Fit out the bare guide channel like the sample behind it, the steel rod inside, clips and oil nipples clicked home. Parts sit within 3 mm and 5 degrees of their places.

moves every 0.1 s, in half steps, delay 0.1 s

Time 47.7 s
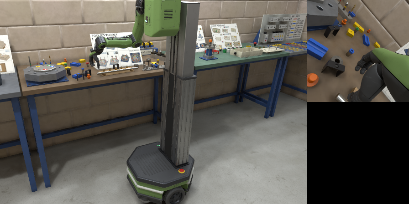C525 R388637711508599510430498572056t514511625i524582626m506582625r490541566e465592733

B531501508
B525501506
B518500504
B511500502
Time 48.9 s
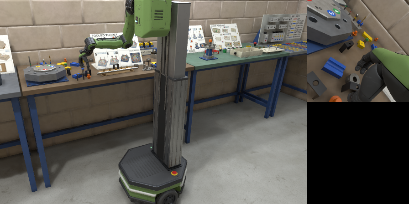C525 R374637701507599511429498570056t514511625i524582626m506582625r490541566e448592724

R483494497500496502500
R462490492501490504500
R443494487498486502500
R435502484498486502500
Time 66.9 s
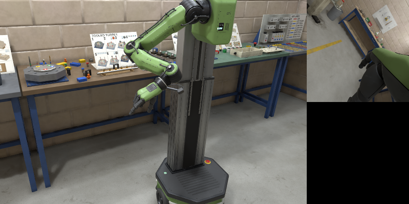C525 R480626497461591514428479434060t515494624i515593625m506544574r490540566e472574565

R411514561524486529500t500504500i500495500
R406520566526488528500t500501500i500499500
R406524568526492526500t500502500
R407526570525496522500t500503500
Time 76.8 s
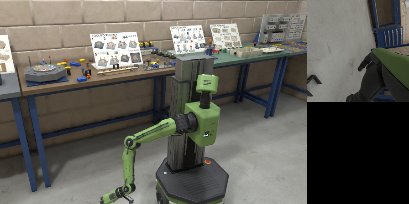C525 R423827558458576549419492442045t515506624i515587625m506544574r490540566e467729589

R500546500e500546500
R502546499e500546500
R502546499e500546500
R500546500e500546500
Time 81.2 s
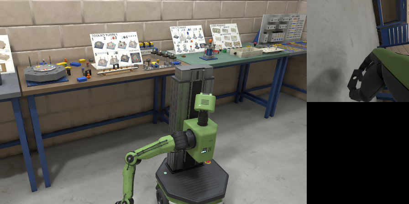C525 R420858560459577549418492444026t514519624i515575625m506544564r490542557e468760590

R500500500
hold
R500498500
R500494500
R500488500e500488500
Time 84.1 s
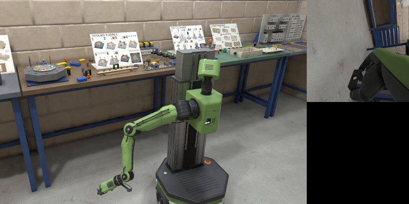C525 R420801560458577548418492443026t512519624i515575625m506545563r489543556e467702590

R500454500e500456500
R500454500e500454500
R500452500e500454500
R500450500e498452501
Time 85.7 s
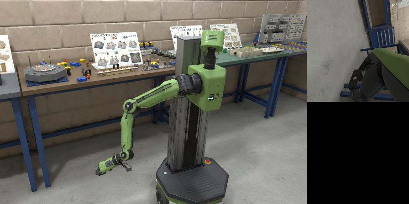C525 R420763560459577549418492443026t512519624i515575625m506545563r489543556e467665590

R500476500e502476499
R500482500e500482500
R500488500
hold
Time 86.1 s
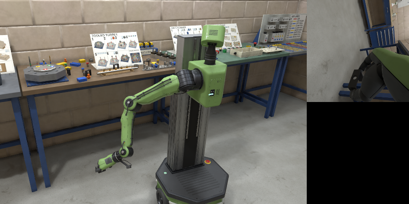C525 R420759560459577549418492444026t512519624i515575625m506545563r489543556e468660590

hold
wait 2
R500496500
R500488500e500490500
R500480500e502480499
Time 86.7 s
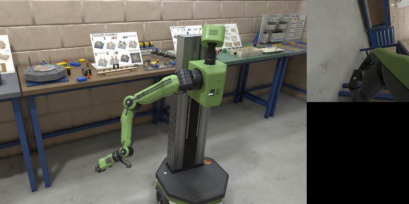C525 R420758560459577549418492443026t512519624i515575625m506545563r489543556e467659590

R500474500e502474499
R502468499e500468500
R500460500e500462500
R500454500e498454501
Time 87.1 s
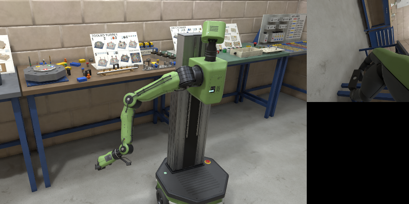C525 R420752560459577549418492443026t512519624i515575625m506545563r489543556e468652590

R500448500e496450501
R500444500e494444500
R500444500e494446500
R500452500e498452501
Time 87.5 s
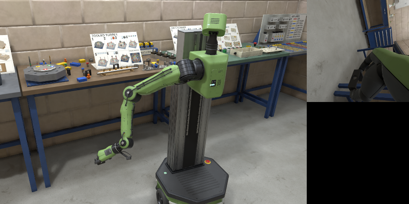C525 R420742560459577549418492443026t512519624i515575625m506545563r489543556e467643590

R500454500e500456500
R500452500e498454501
R500452500e498452501
R500454500e500454500
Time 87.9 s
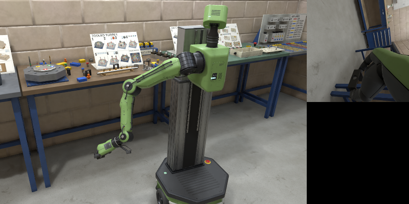C525 R420731560458577548418492443026t512519624i515575625m506545563r489543556e467633590

R500454500e500456500
R500454500e500454500
R500452500e498454501
R502452499e498452501
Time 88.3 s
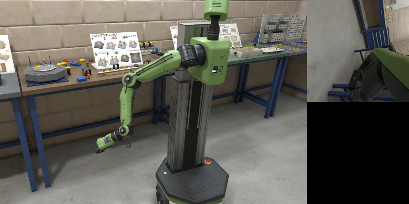C525 R420722560458577548418492443026t512519624i515575625m506545563r489543556e467623590

R500450500e498452501
R500454500e500456500
R500454500e500456500
R500454500e500454500
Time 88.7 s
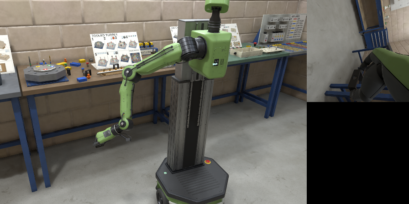C525 R420711560458577548418492443026t512519624i515575625m506545563r489543556e467613590

R500452500e498454501
R500452500e498454501
R500452500e500454500
R500454500e500454500
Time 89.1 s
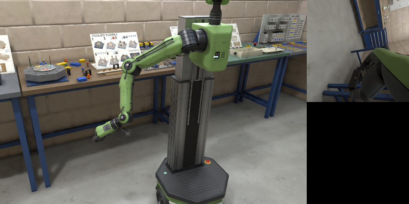C525 R420700560458577548418492443026t512519624i515575625m506545563r489543556e467600590

R500452500e498454501
R502452499e500454500
R500452500e498454501
R500452500e500454500
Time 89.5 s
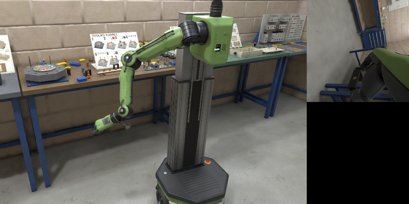C525 R420692560458577548418492443026t512519624i515575625m506545563r489543556e467593590

R500454500e500456500
R500454500e500456500
R500454500e500456500
R500452500e498452501
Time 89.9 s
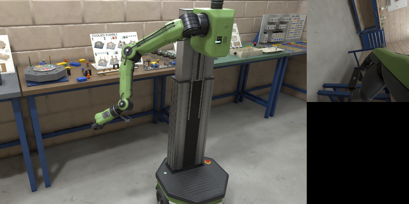C525 R420682560458577549418492443026t512519624i515575625m506545563r489543556e467583590

R500452500e500454500
R499456498e502458499
R499464498e506466498
R502472499e504472501
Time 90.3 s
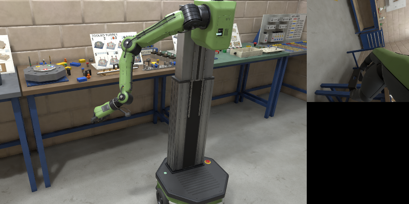C525 R420672560458577549418492443026t512519624i515575625m506545563r489543556e467573590

R502478499e502478499
R500486500e500486500
hold
hold
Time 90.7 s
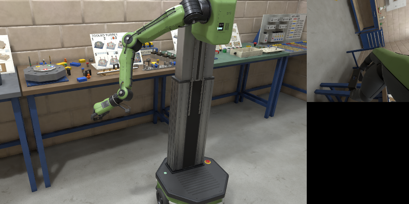C525 R420667560459577549418492444026t512519624i515575625m506545563r489543556e468568590

hold
hold
R496474493505490503500
R495448481509478504500
R505430457511466503500
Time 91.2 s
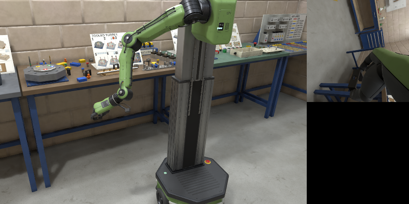C525 R420665559457576549419493441026t512519624i515575625m506545563r489543556e467566589

R520424435511460503500
R535432414503464503500
R546448401497474503500
R554458399492478500500
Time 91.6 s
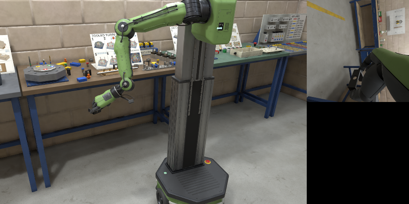C525 R423650546443572540438495422026t512519624i515575625m506545563r489543556e459549578

R561464401489480497500
R571468407488478493500
R580472411489478488500
R588476419490478486500
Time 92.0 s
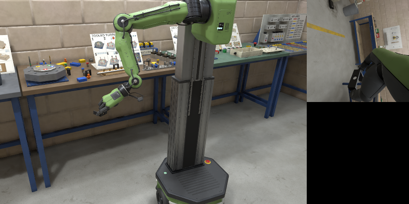C525 R438641522440577523453489412026t512519624i515575625m506545563r489543556e459541561

R594480424491478480500
R597484427487482474500
R597484429486484471500
R595480429484488469500
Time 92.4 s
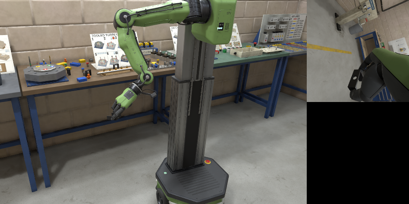C525 R456638506448585509464488408026t512519624i515575625m506545563r489543556e461537553

R597476429483490467500
R598474433482492461500
R602474438480492456500
R605478443480496449500
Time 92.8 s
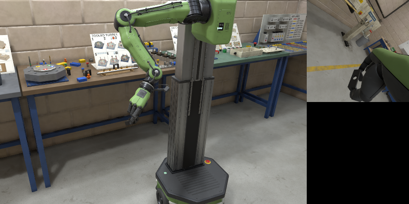C525 R481633490475596492468484407026t512519624i515575625m506545563r489543556e462536549

R605478450479498445500
R606476456483494442500
R605474460484490440500
R597478468486494438500t504527493
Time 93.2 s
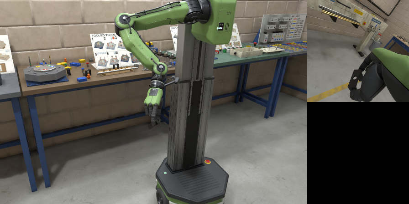C525 R502629481510598481465485408026t512519624i515575625m506545563r489543556e461543554

R585484476487502435500
R568492482490512437500
R552498486491516442500
R537508490495516456500
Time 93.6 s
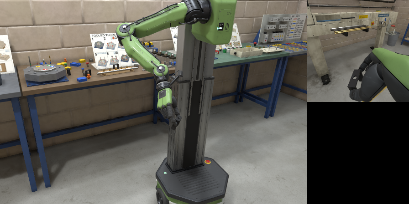C525 R521624475551581472459494409026t513519624i515575625m506545563r489543556e463556562

R523514494499514471500
R510510497500510485500
hold
R500500500500500500500
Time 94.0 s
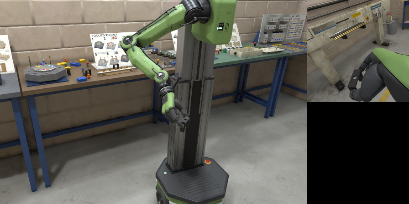C525 R528625473566566464450503414026t513519624i515575625m506545563r489543556e468569569

hold
R500500500 B500500499
B499500496
B496500491
B493500484
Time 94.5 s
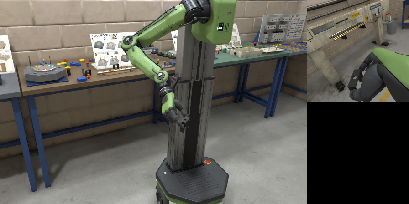C525 R527626473566566464449503414026t513519624i515575625m506545563r489543556e468569569

B491500476
R499500502 B488500469
R498500501 B485500464
B483501458
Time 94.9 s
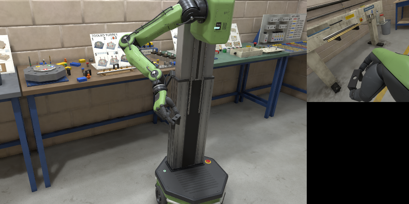C525 R515626482562566459443503418026t513519624i515575625m506545563r489543556e463569584

B481501452
B479501447
B477501443
B475502437
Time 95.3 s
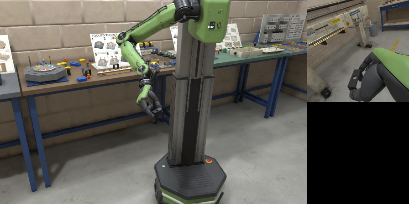C525 R496626497557566451433503426026t513519624i515575625m506545563r489543556e459569603

B472502432
B471502429
R500498503t502527493 B470502426
B469502422
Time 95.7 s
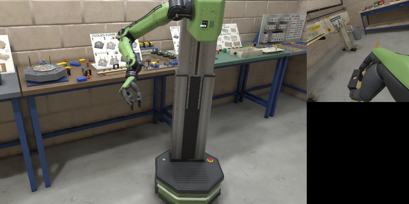C525 R472626526546566441419503441026t513519624i515575625m506545563r489543556e456569638

B467503420
B466503417
B466503417
B466503417
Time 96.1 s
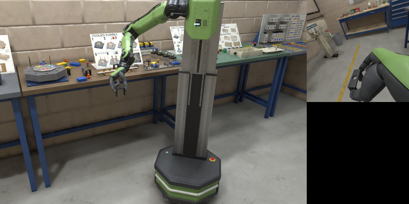C525 R451626567530567432407504462026t513519624i515575625m506545563r489543556e462569679

B466503416
B466503416
B466503416
B466503418
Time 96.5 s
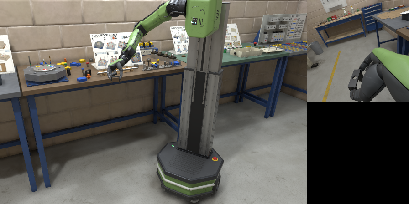C525 R440626614512566426401504487026t513519624i515575625m506545563r489543556e480569719

B467503420
B468503422
B470503425
B471503429
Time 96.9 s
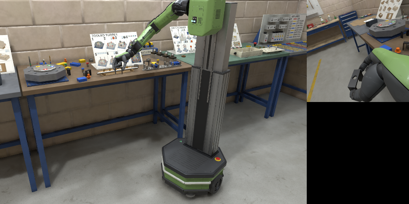C525 R442626661494566425401504512026t513519624i515575625m506545563r489543556e506569753

B472502433
B474502437
B476502441
B478502445
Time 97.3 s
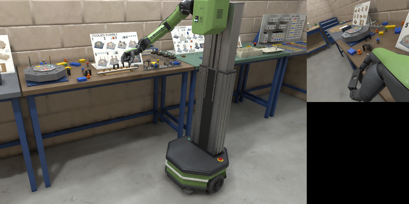C525 R454626704477566429406503534026t513519624i515575625m506545563r489543556e540569780

R500500496 B480502451
B483502457
B485502462
B487501468
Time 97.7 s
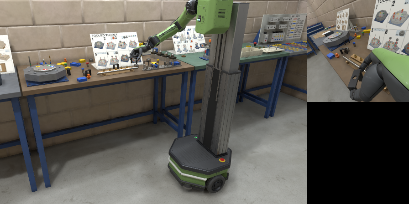C525 R465626726467566433411503546026t513519624i515575625m506545563r489543556e557569789

B490501475
B493501481
B495501486
R499500496 B498501492
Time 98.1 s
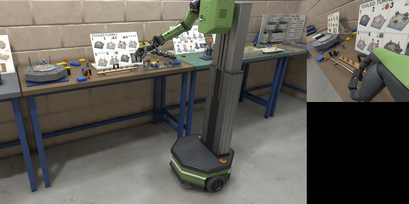C525 R472625738462566435415503553026t513519624i515575625m506545563r489543556e569569794

hold
hold
hold
hold
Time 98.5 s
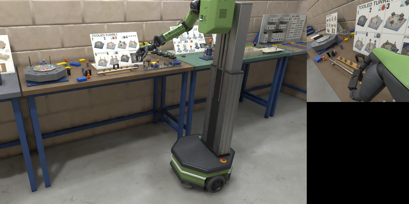C525 R473626739462566436416503554026t513519624i515575625m506545563r489543556e571569794

hold
hold
hold
R493504492502496506500 B500500500
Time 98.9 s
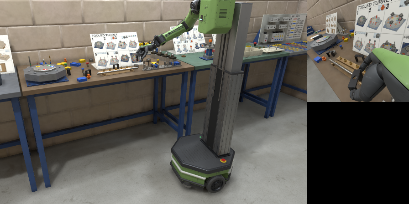C525 R474625740461566436416503554026t513519624i515575625m506545563r489543556e571569795

R487510485503494510500
R486528481502496512500
R488546481501500510500
R493552485499504504500
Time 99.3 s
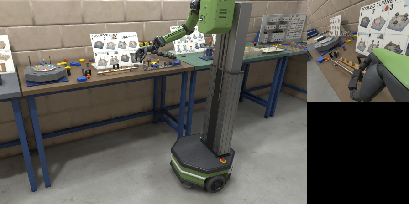C525 R471628737459565436414498552026t513519624i515575625m506545563r489543556e574577789

R500542494497506499500
R502524499
hold
hold
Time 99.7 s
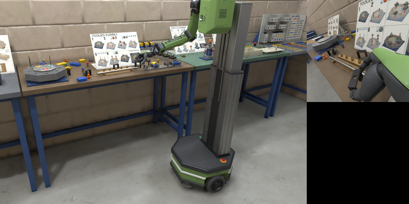C525 R471637735456564436416497554026t513519624i515575625m506545563r489543556e577587781

hold
R492518496498504501500
R484534490496508501500
R481540487496508501500
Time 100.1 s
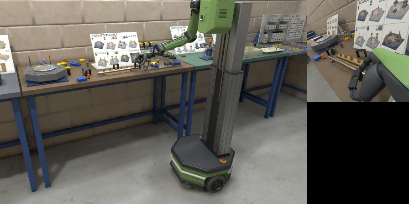C525 R469641735455562436418498557026t513519624i515575625m506545563r489543556e577591776

R482534489
R489522493
hold
hold
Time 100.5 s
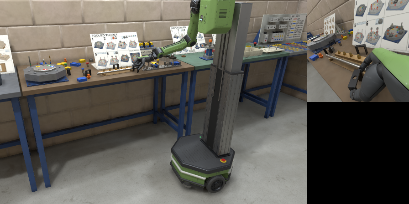C525 R467646733453562437419497558026t513519624i515575625m506545563r489543556e576596770

hold
R500500500
R500504500
R500506500502500499500
R500506500
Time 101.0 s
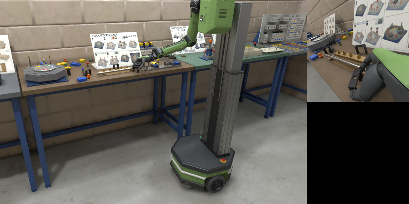C525 R467646733453562437419497558026t513519624i515575625m506545563r489543556e576596770

R500506500
R500506500
R500506500
R500508500
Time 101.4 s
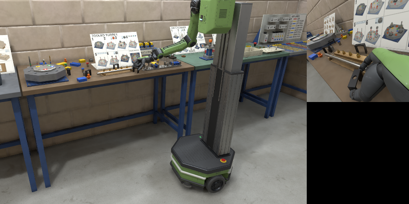C525 R467647733453562438419497558026t513519624i515575625m506545563r489543556e576596769

R500508500
R500500500
hold
R497500499
